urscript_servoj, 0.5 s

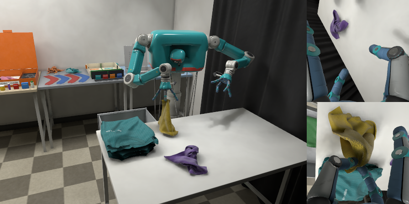R joints 25 22 -36 119 30 -114 69, 370 -154 1034, 17 2 -99, 95 -25 16, 2, tips 0 -9 120, 80 0 120, 0 7 119, -83 0 119. L joints 10 68 -30 135 54 -49 67, 373 239 1091, 47 -50 -73, -88 -28 -38, 58, tips 0 35 123, 95 0 110, 0 -36 123, -94 0 110. Torso joints 656. Base. Camera 1773 -472 1615, -91 15 -39, 15 99 3
servoj([0.4383, 0.3816, -0.6298, 2.0828, 0.5190, -1.9940, 1.2047]) # right
rq_move(251) # right
set_thumb([0.000, -0.009, 0.120]) # right
set_index([0.080, 0.000, 0.120]) # right
set_middle([0.000, 0.007, 0.119]) # right
set_ring([-0.083, 0.000, 0.119]) # right
servoj([0.1723, 1.1923, -0.5209, 2.3510, 0.9442, -0.8556, 1.1724]) # left
rq_move(139) # left
set_thumb([0.000, 0.035, 0.123]) # left
set_index([0.095, 0.000, 0.110]) # left
set_middle([0.000, -0.036, 0.123]) # left
set_ring([-0.094, 0.000, 0.110]) # left
set_torso([0.656])
set_base([0.000, 0.000, 0.0000])

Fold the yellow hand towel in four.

servoj([0.7560, 0.4874, -0.7798, 2.1260, 0.7770, -2.0093, 1.4633]) # right
rq_move(255) # right
set_thumb([0.000, 0.009, 0.107]) # right
set_index([0.079, 0.000, 0.121]) # right
set_middle([0.000, -0.017, 0.101]) # right
set_ring([-0.085, 0.000, 0.117]) # right
servoj([0.1674, 1.1614, -0.5496, 2.2446, 1.1476, -0.6539, 1.0077]) # left
rq_move(138) # left
set_thumb([0.000, 0.036, 0.123]) # left
set_index([0.097, 0.000, 0.108]) # left
set_middle([0.000, -0.035, 0.123]) # left
set_ring([-0.097, 0.000, 0.108]) # left
set_base([0.000, 0.000, 0.0001])
